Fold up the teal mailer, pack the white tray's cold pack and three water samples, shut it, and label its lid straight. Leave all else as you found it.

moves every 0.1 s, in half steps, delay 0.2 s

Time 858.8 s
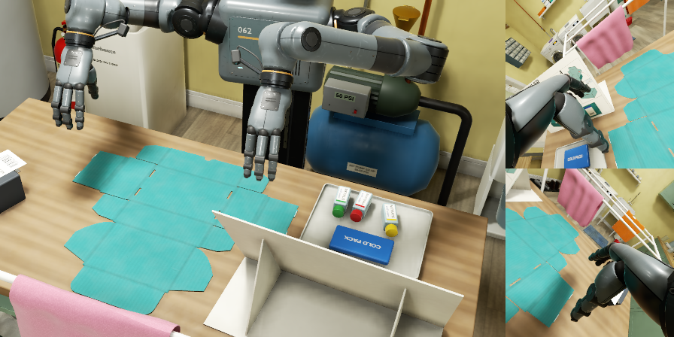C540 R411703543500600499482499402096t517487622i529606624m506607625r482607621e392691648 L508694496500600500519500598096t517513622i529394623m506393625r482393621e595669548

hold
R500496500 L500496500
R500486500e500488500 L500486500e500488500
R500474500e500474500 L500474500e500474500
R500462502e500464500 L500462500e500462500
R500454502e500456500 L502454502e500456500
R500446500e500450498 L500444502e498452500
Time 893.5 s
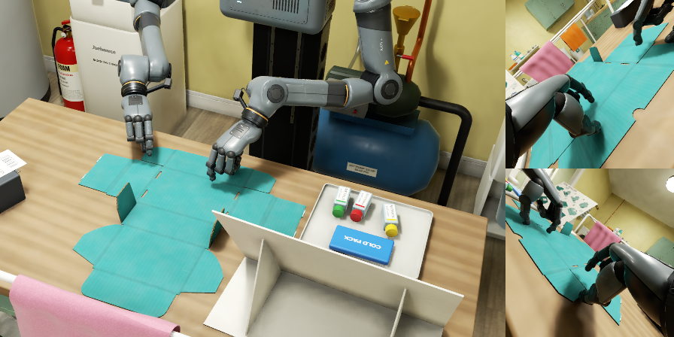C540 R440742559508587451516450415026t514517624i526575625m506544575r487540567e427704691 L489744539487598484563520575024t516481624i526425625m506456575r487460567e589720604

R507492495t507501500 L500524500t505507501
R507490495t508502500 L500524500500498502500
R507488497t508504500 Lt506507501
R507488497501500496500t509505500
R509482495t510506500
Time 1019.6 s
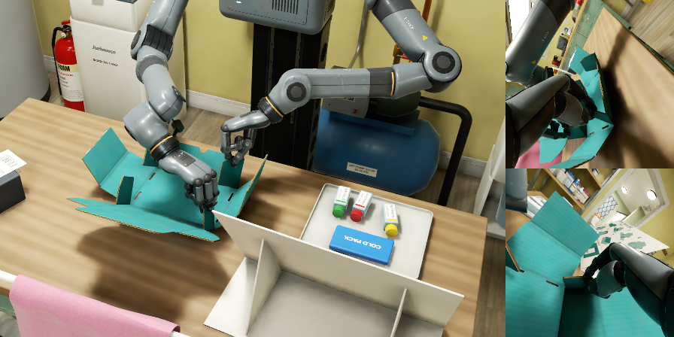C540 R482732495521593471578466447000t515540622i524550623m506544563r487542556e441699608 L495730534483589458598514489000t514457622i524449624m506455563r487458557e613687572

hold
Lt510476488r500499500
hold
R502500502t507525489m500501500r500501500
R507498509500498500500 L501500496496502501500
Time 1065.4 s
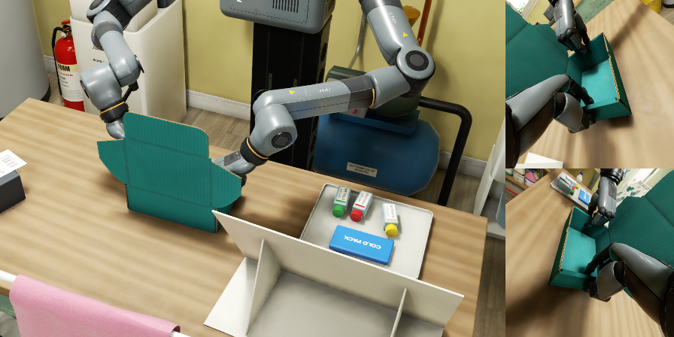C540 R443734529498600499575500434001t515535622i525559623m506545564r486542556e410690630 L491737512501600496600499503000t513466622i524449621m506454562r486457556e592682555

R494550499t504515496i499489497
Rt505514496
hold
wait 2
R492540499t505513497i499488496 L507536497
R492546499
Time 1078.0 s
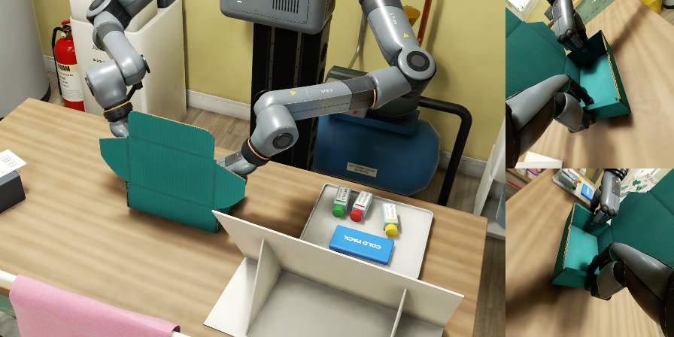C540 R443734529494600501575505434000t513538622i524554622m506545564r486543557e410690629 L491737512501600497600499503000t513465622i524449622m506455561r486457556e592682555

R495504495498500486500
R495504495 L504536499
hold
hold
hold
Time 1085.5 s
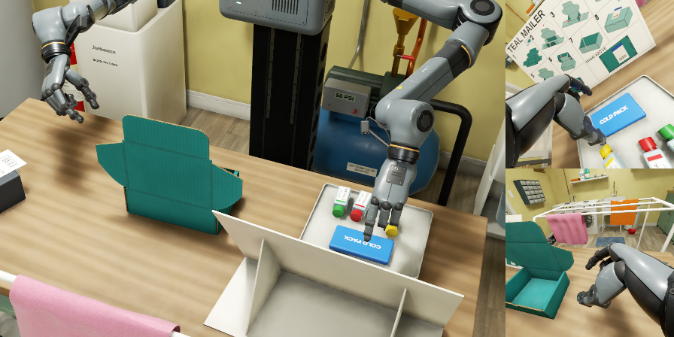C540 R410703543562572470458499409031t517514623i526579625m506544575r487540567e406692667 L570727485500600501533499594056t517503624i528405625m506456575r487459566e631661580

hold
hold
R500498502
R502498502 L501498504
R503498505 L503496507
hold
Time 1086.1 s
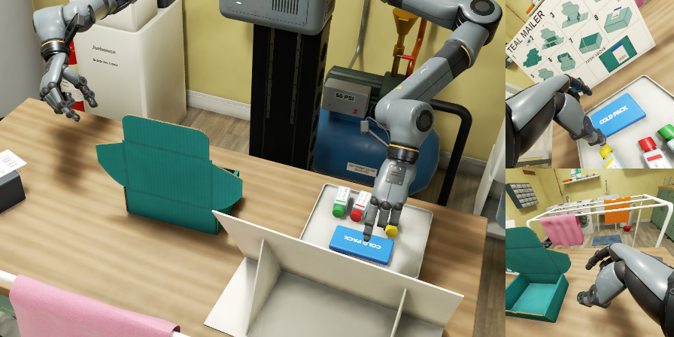C540 R410703543563571468455500411031t517514623i526579625m506544575r487540567e406692667 L570727485500600501534499594057t517503624i528404625m506456575r487459566e631661580

hold
hold
hold
Lt500501500i500499500m500500501
L500500500t500503500i500496500m500498515
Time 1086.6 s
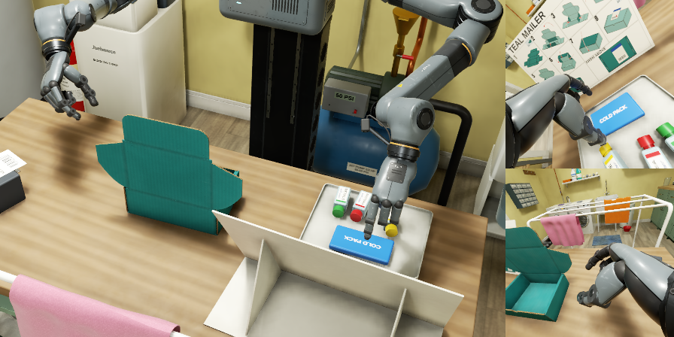C540 R410703544563571468455500411031t517514623i526579625m506544575r487540567e406692668 L571726486500600500534500594057t517503624i528404625m506456575r487459566e631660580

Lt500506499i501492499m500480538
Lt500508498i501492498m500456545
Li501494498m500446532
Li500497499m500459513
Lm500475501
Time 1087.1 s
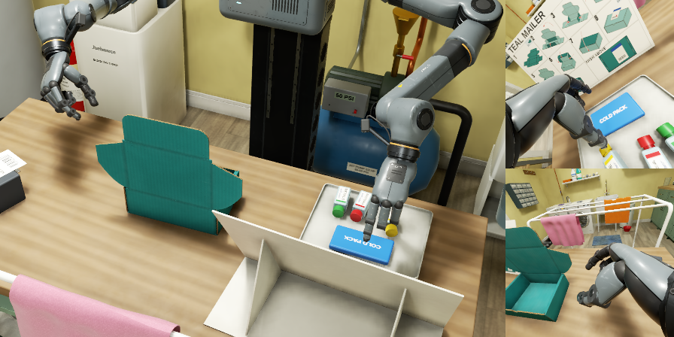C540 R410703544563571468455500411031t517514623i526579625m506544575r487540567e406692668 L571726486500600501534499594075t516509623i529397624m506439613r487459566e631660580

hold
hold
hold
hold
hold
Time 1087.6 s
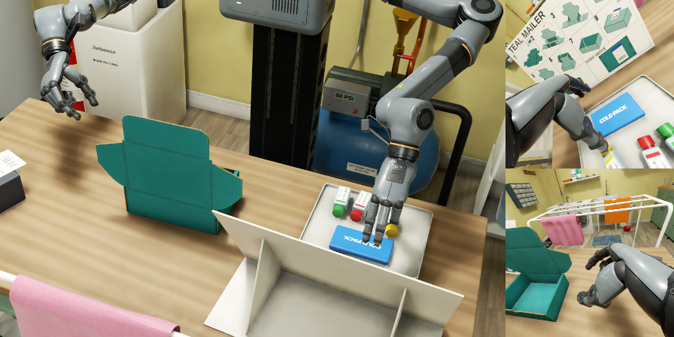C540 R410703544563571468455500411031t517514623i526579625m506544575r487540567e406692668 L571726486500600501534499594096t516513622i529394623m506393624r487459566e631660580

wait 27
L481532505498502500500t501498501i500502501m500502500
L464564508498506502500t500496501i500505501m500505500
L468568507500506502500i500505501
L481552505t500494501i499505501
L494534509t500496501
L502520514t500492502i500504501m500503501
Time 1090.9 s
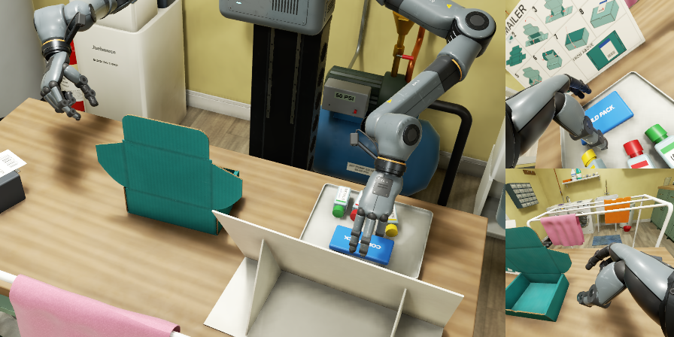C540 R410703543563571468455500411031t517514623i526579625m506544575r487540567e406692668 L565738487500600500537500593094t517509623i529399624m506398624r487459566e629668579

L507510517t500497500i500502500m500503500
L507506517t500497500i500504500m500505500
L504516511m500504500e503496505
L501526504t500497500i500502500m500502500
L502524502t500491501i500505501m500505500r500500498
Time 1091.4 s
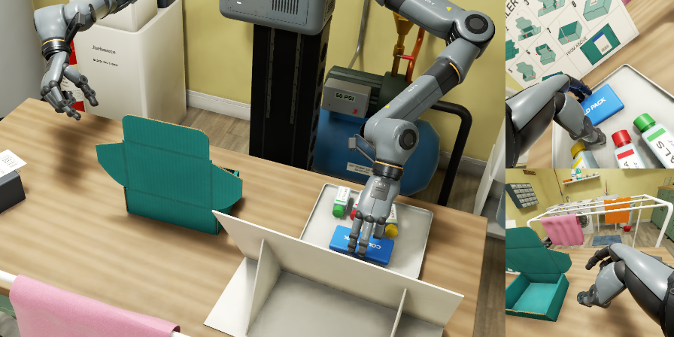C540 R410703544563571468455500411031t517514623i526579625m506544575r487540567e406692668 L566742490499600499536501593083t517502624i528403625m506402624r487459566e630671581

L503520505t500494501i500504501m500503501r500500497
Lt500494500i500504500m500504500
Lt500494500m500503500r500500497
L502506500t500494500i500503500m500504500
Lt500491500i500504500m500505500r500499498
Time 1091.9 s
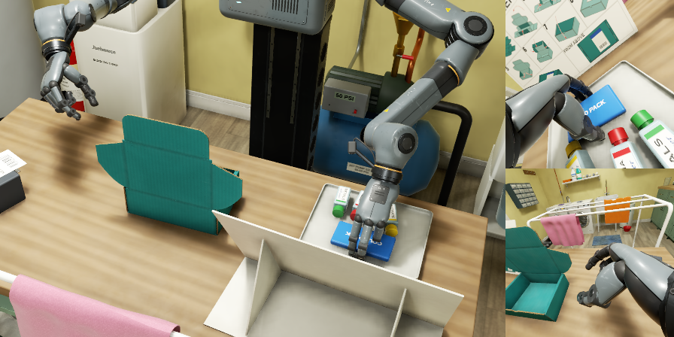C540 R410703544563571468455500411031t517514623i526579625m506544575r487540567e406692668 L566745491499600499537501593073t517496624i528408625m506406625r487459563e629671581

Lt500490500i500505500m500506500r500499498
Lt501489500i500505500m500506500
Lt501487499i500506500m500506500
R500500498 Lt501486499i500507500m500507500r500500499
Lt501485499i499508500m500508500
Lt501483499i499510500m500509500r500500498
Lt501481499
Lt501480498i499511500m500510499r500499498
hold
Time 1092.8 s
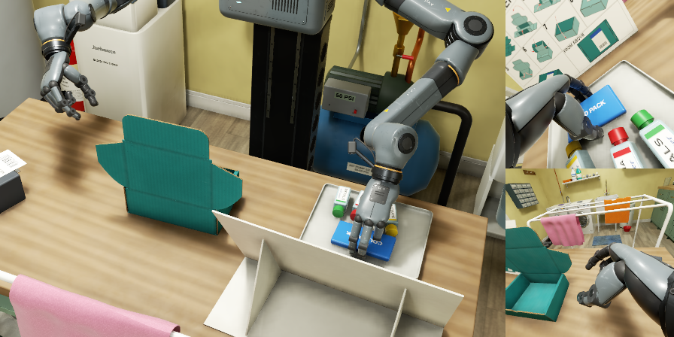C540 R410703544563571468455500411031t517514623i526579625m506544575r487540567e406692668 L566745491499600499537501593066t517493624i527412625m506411624r487458559e629671581

Lt501478498i499512500m500511499
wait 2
L502478500
L502448500
L498420498
L494412501
L472418510500498500500
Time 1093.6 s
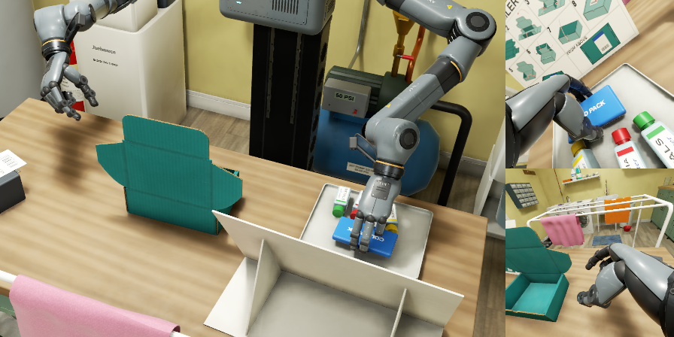C540 R410703543563571468455500411031t517514623i526579625m506544575r487540567e406692668 L566740491500600500536500593065t516492624i527412625m506411624r486457557e630668581

L449432518
L428458523
L413480527
L406492532500498498500
L406494532
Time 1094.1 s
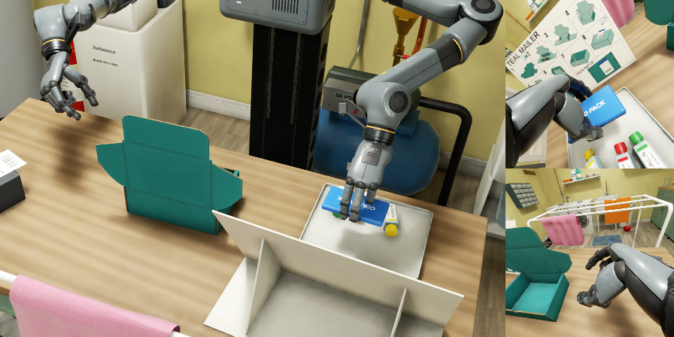C540 R410702543563571468455500411031t517514623i526579625m506544575r487540567e406692668 L556721494499600499536501593065t516492624i527412625m506411624r486457557e631661579

L406496532
L408498532t503478498r500500499e451542462
L408498532500498502500e445538461
L406498530
L406498528
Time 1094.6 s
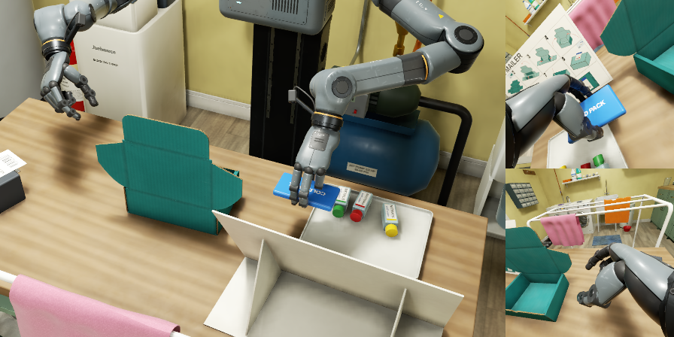C540 R410703543563571468455500411031t517514623i526579625m506544575r487540567e406692668 L531720503500600500534500594065t516492624i527412625m506411624r486457557e620674570

L407500526500500500500
L405504523
L403504521500498500500
L405504521e415516472
L405504521e415510476
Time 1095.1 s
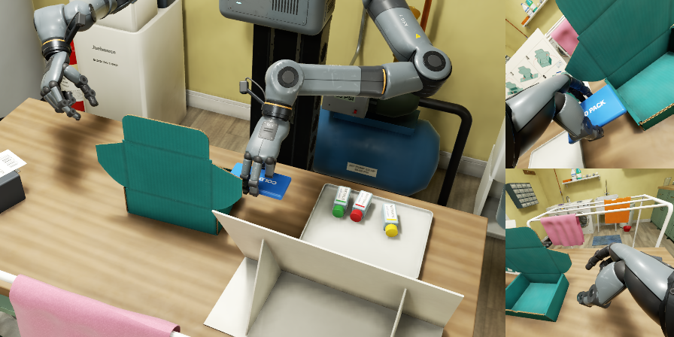C540 R410703543563571468455500411031t517514623i526579625m506544575r487540567e406692668 L505721510500600500533500594065t517493624i527412625m506411624r486457556e600685560

L406506519e414510482
L406506519e411508486
L406504519498498500500e410504492
L412504518e415500497
L446502512e449498500
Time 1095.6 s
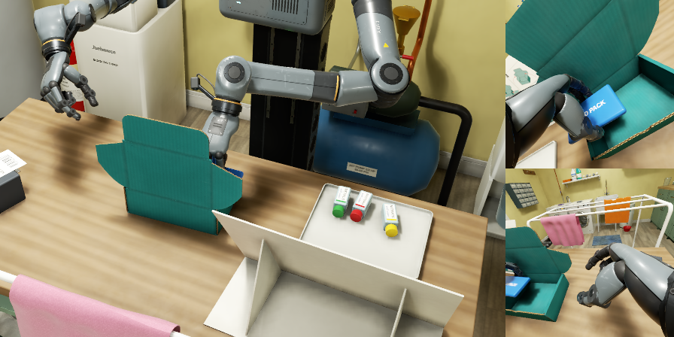C540 R410703543563571468455500411031t517514623i526579625m506544575r487540567e406692668 L479722515500600500532500595065t517493624i527412625m506411624r486457556e577688555

L483500505500500502500e484500499
L502498500
hold
hold
hold
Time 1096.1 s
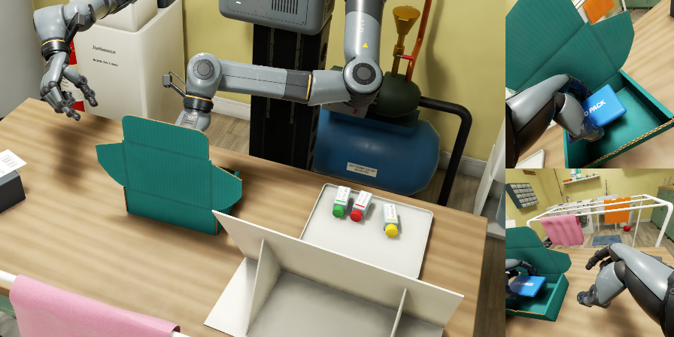C540 R410703543563571468455500411031t517514623i526579625m506544575r487540567e406692668 L467723518500600500531500595065t517493624i527412625m506411624r486457556e565688554

L500526500
L502554498
L502568498500502500500
L500564500
L500558502
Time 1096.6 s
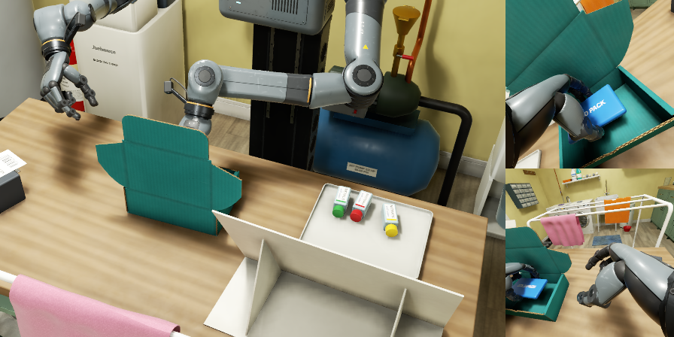C540 R410703543563571468455500411031t517514623i526579625m506544575r487540567e406692668 L467729518500600500531500595065t517493624i527412625m506411624r486457556e565690555

L502550502e501510508
L502538500
L500526500t501483499i500508500m500508499
L500514500t500494500i500503500m500503500
Lt500501500i500499500m500499500
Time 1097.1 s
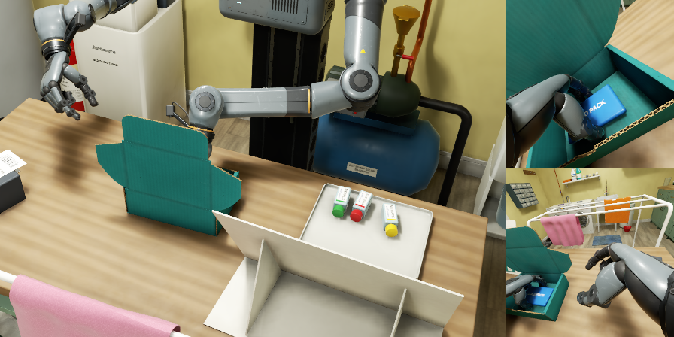C540 R410703543563571468455500411031t517514623i526579625m506544575r487540567e406692668 L467744518500600500532500595065t517493624i527412625m506411624r486457556e565694558

Lt500501500i500499500
Lt500501500i500498500m500498500
Lt500502500i500497500m500497500
Lt500504500i500496500m500495500
Li500498500m500494500
Lm500495500
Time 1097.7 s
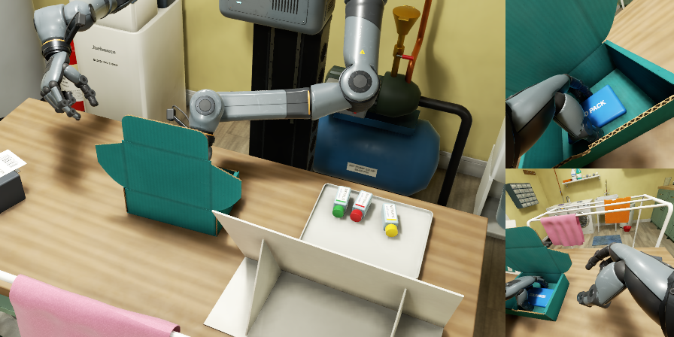C540 R410703543563571468455500411031t517514623i526579625m506544575r487540567e406692668 L467745518500600499532501595071t517496624i528409625m506409624r486457556e565695559

Li500501500m500496500
hold
L500502500
hold
Lm500499500
hold
L500496500
L500476500t500499500m500500501
L500452498t500501500m500502500r500501502
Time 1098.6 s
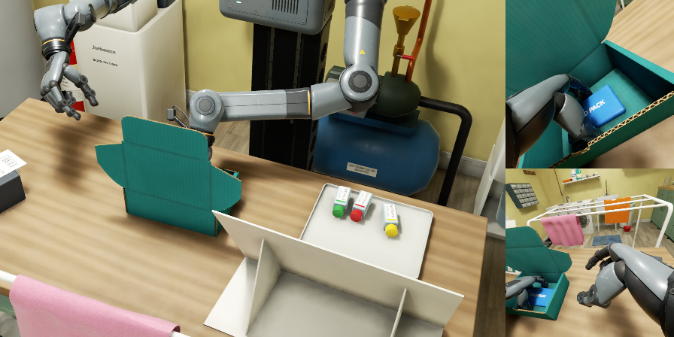C540 R410703544563571468455500411031t517514623i526579625m506544575r487540567e406692668 L467745518500600499532501595077t517499624i528408625m506404624r486457556e565695559

L500438500i500499500m500503500r500501505
L500434500500502500500t500499500i500502500m500502500r500502510
L504424499498512500500t500499500i500499500e516470478
L517420497496526501500t500494500i500502500m500502500r500501504
L544436491495532503500t500498500r500500502
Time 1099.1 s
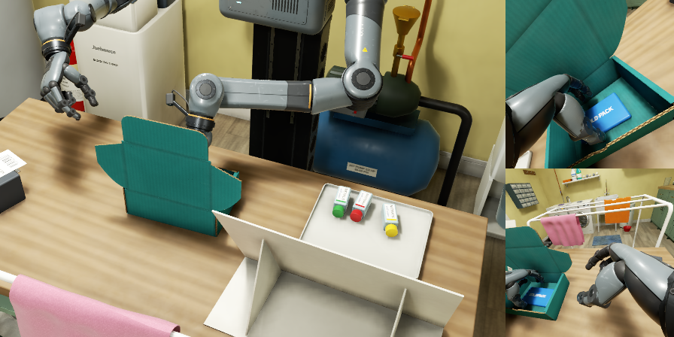C540 R410703543563571468455500411031t517514623i526579625m506544575r487540567e406692668 L467733518499600499532501595077t517499624i528408625m506406625r487459562e566692557

L573462485495532503500t500496500i500504500m500505500
L592482482493532503500t500496500i500504500m500505500
L598494481496532501500i500504500m500505500
L598498481496530501500t500496500i500504500m500505500e611462526
L596496481495530503500t500496500i500504500m500505500
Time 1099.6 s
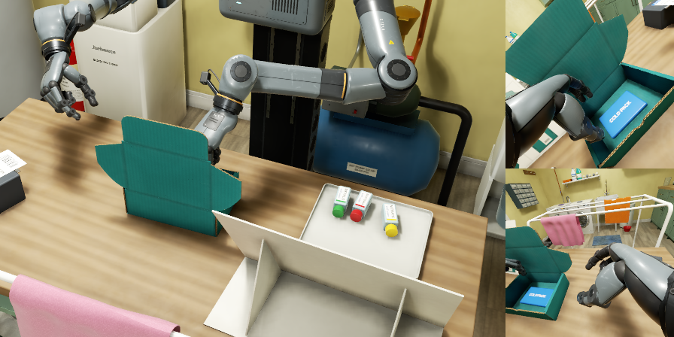C540 R410703543563571468455500411031t517514623i526579625m506544575r487540567e406692668 L481719515496600494557507582067t517494624i527411625m506410625r487460567e586685555

L596496481495530503500t500496500i500504500m500505500
L598498481496528501500t500496500i500504500m500505500
L600500483496528501500t500496500i500505500m500505500
L600502485495530503500t500496500i500505500m500504500
L599508487495530503500i500502500r500500499
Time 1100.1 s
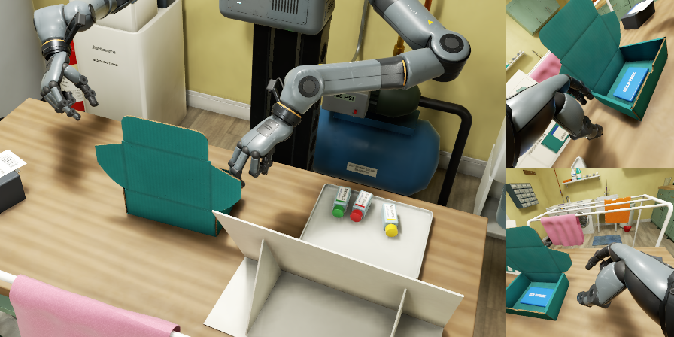C540 R410703543563571468455500411031t517514623i526579625m506544575r487540567e406692668 L508718509492599490578512562055t517489624i527417625m506418625r487460567e614672564

L599512489496530501500t501490499i500505499m500505499r500500497
L599512489496530501500t500499500i500502500m500502500r500500499
L599512489496530501500i500500499m500499500r500500501
L599514489496528501500i500498500m500498500
L599514491496530501500
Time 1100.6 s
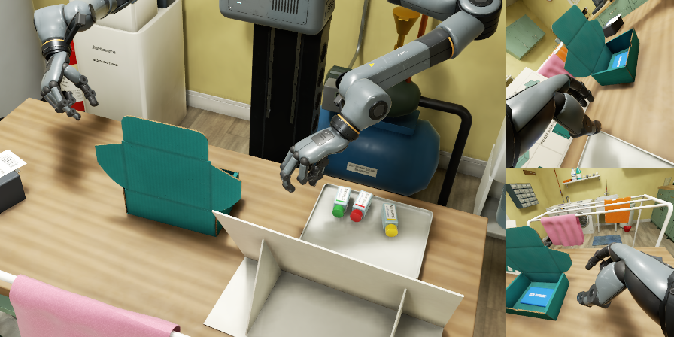C540 R410703543563571468455500411031t517514623i526579625m506544575r487540567e406692668 L534720506487598488592516537040t517481623i526424624m506424624r487460565e628652575

L598512493496532501500
L596512493498532502500
L598514493498532502500
L598514493498532502500
L598514493498530502500e499526496
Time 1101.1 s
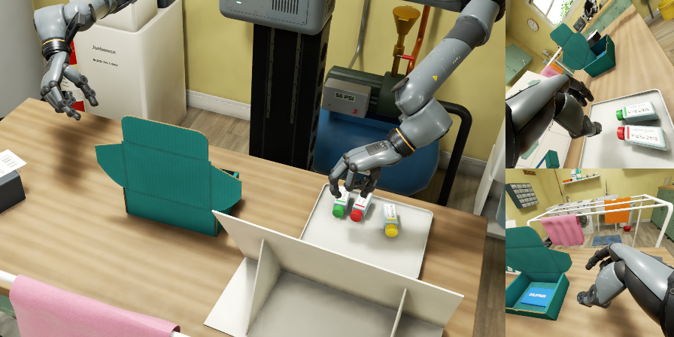C540 R410703543563571468455500411031t517514623i526579625m506544575r487540567e406692668 L561723503482597487598519509046t517484624i526422624m506422624r487460567e632648581

Re496494501 L592514494498528502500e493526491
L557510499498520502500
L520506501
hold
L498502502502500498500
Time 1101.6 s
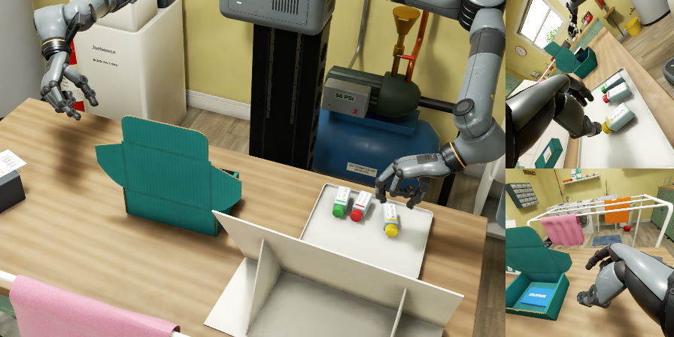C540 R410702543563571468455500411031t517514623i526579625m506544575r487540567e405691668 L584726501476596487596522484046t517484624i526422624m506422624r487460567e632653581

hold
L501504504
L501524516500492500500
L501546531500484500500
L502550529500488500500
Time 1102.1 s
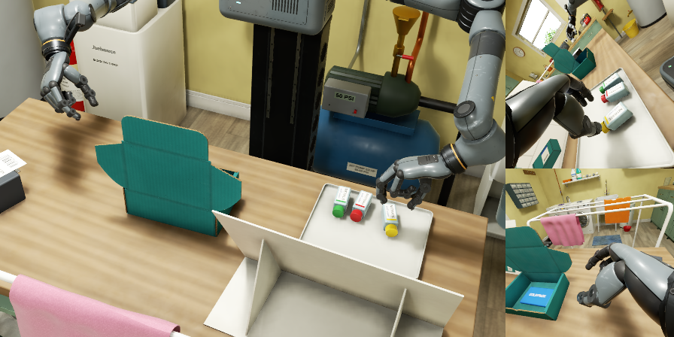C540 R410703543563571468455500411031t517514623i526579625m506544575r487540567e406691668 L584727502477596488596521484046t517484624i526422624m506422624r487460567e632654580

L501546516500494500500
L499544506
L498540500
L500524500
hold
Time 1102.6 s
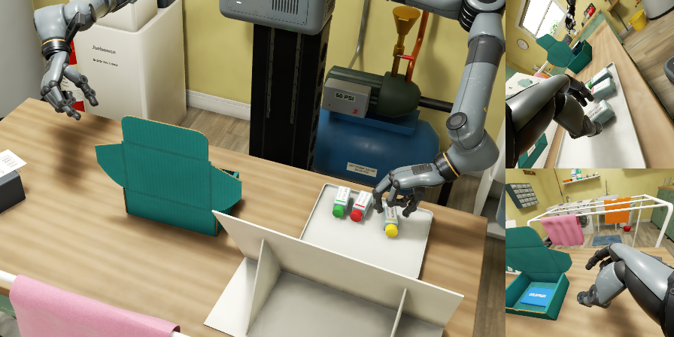C540 R410703544563571468455500411031t517514623i526579625m506544575r487540567e405691668 L584739507478596486597521492046t517484624i526422624m506422624r487460567e633656583

hold
Lt500498500i500502500m500502500
Lt500496500i500501500m500501500
Lt500491499i500503500m500504499r500500498
Lt500498500i500501500m500501500r500500499
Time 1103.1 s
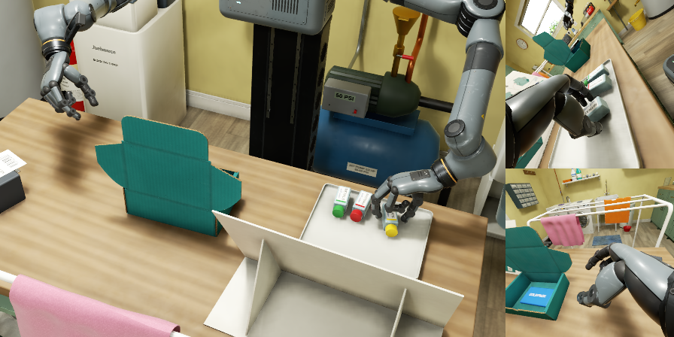C540 R410703544563571468455500411031t517514623i526579625m506544575r487540567e405691668 L584742507478596486597521492046t517484624i526422624m506422624r487460567e633658583

Lt500495499i500503500m500503500r500500499
Lt500501500i500501500m500501500r500500501
Lt500499500
Lt500493499i500503500m500503500r500500499
Lt500499500i500504500m500504500r500500501
Li500504500
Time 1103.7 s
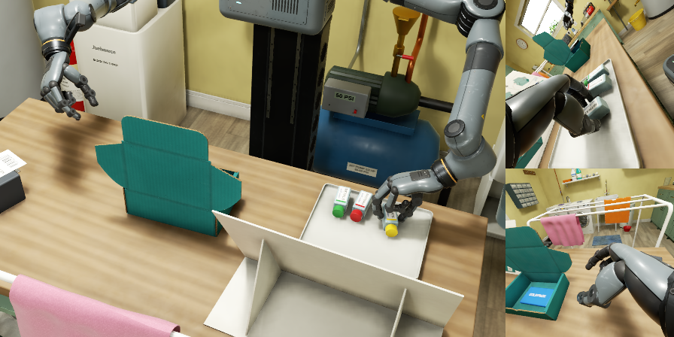C540 R410703543563571468455500411031t517514623i526579625m506544575r487540567e406691668 L584742507478596486597521492036t517478623i526425624m506426624r487460566e633658583

Lt500499500i500501500m500501500r500500501
Lt501491498i500503499m500503499r500500497
Lt501485497i500505499m500505499
Lt501487497m500505498r500500497
Li499507499m500507498r500500497
